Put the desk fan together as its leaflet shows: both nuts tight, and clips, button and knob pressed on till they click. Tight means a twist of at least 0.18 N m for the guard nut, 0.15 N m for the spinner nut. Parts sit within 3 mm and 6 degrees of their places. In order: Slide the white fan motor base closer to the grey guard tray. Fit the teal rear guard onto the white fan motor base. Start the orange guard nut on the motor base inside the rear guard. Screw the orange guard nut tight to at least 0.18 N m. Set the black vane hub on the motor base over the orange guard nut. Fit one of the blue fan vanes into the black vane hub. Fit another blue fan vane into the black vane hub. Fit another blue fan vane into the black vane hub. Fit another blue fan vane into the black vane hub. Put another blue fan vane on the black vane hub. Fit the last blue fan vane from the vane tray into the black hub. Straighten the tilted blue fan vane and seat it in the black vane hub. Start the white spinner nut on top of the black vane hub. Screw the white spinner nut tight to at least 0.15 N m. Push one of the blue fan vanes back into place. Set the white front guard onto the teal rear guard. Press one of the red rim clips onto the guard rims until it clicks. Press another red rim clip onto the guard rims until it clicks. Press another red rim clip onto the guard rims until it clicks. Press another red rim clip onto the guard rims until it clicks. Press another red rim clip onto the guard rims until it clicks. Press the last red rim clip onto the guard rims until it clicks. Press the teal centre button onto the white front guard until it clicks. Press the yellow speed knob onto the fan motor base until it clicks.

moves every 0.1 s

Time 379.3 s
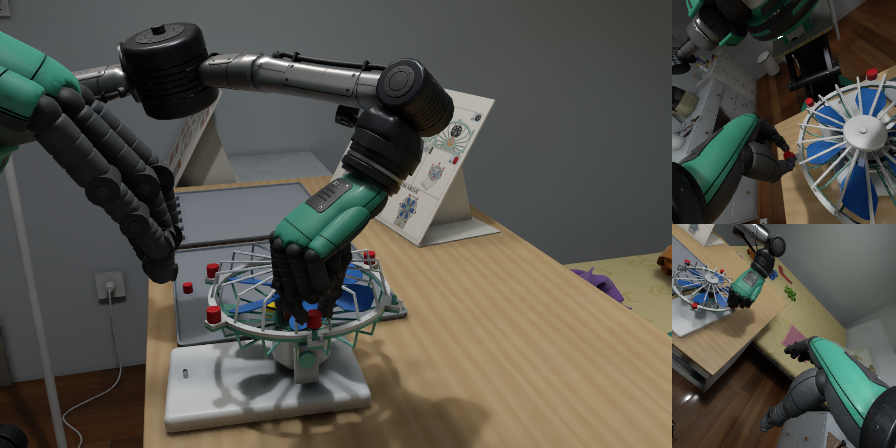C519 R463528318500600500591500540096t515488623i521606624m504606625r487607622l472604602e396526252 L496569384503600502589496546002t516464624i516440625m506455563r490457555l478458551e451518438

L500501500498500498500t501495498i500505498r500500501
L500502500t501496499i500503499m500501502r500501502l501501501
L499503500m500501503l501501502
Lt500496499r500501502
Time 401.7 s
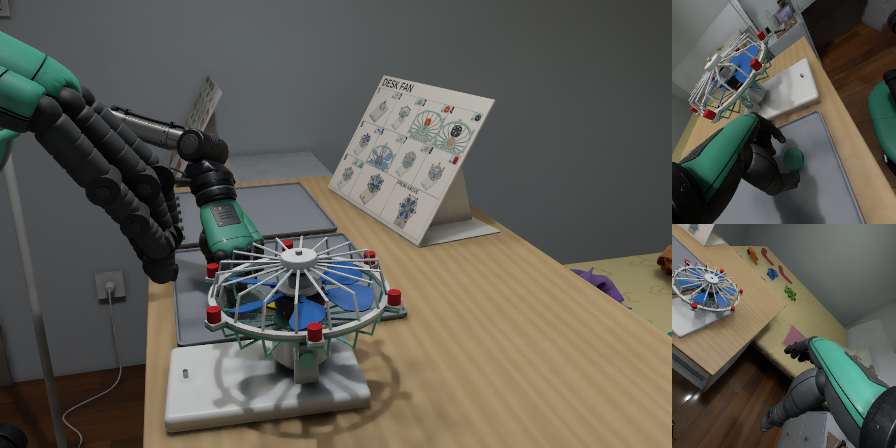C519 R463528318500600500591500540096t515488623i521606624m504606625r487607622l472604602e395526252 L460601450500600499450501587032t515485624i515421626m507457574r490460566l479460559e376538507

L500512500
L499507500
L499503500
hold
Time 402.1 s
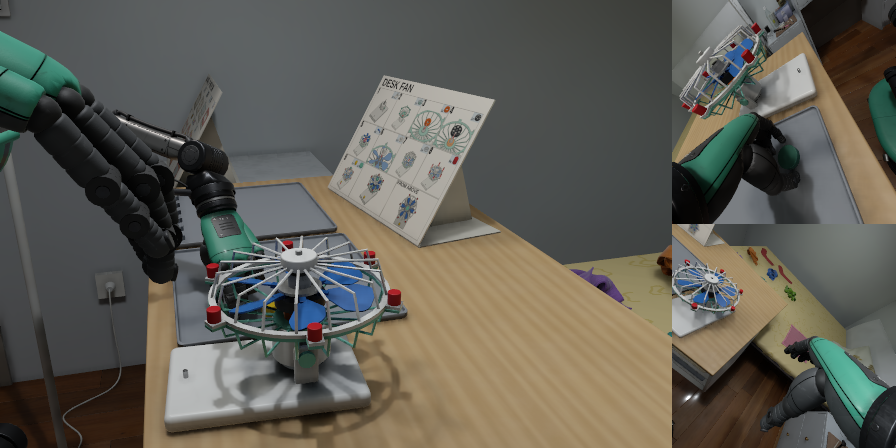C519 R463528318500600500591500540096t515488623i521606624m504606625r487607622l472604602e395526252 L460604450500600498450501587032t515485624i515421625m507457574r490460566l479460559e377537507

Lt500497500i500503500
Lt500495500i500505500
hold
Lt500496500i501505500
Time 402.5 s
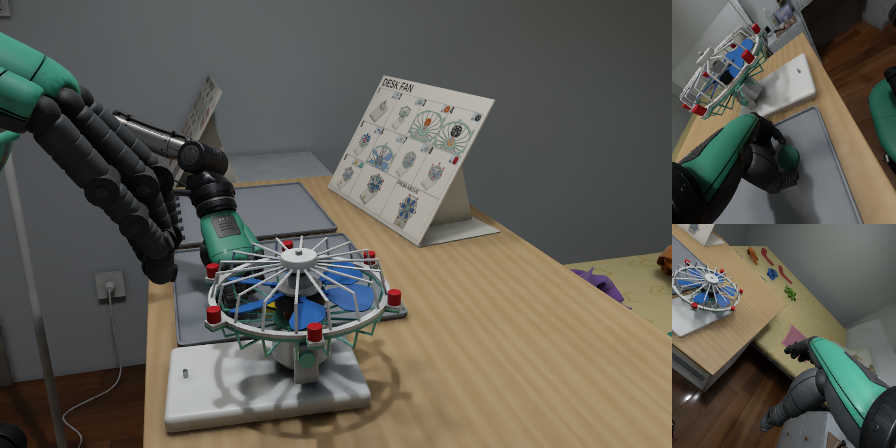C519 R463528317500600500591500540096t515488623i521606624m504606625r487607622l472604602e395526252 L460604450500600498450502587026t515481624i515423626m507457574r490460566l479460559e377537507

Lt500496500i501506500
hold
Lt500497500i500506500
Lt500497500i500506500
Lt500497500i500506500
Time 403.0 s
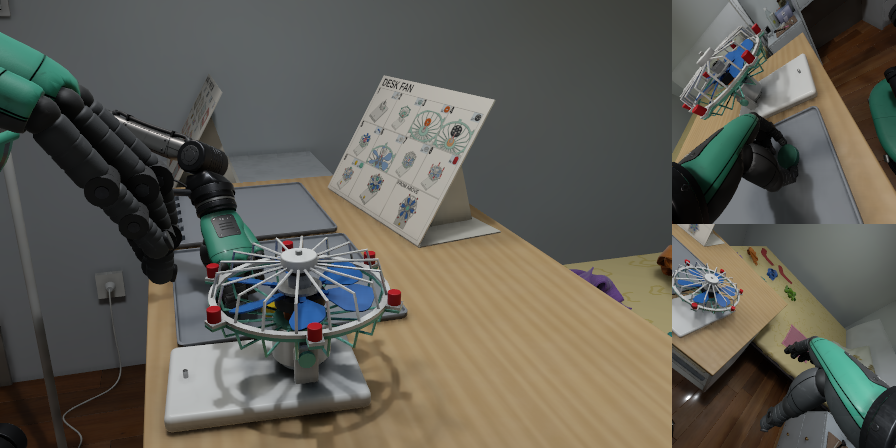C519 R463528317500600500591500540096t515488623i521606624m504606625r487607622l472604602e395526252 L460604450500600498450502587021t515478624i515427626m507457574r490460566l479460559e377537507

Lt499500500i500503499
Lt500496499i501507498m500500498r500500499l500500499
Lt500495499i501508498m500500497r500500497l500500497
Lm500500497
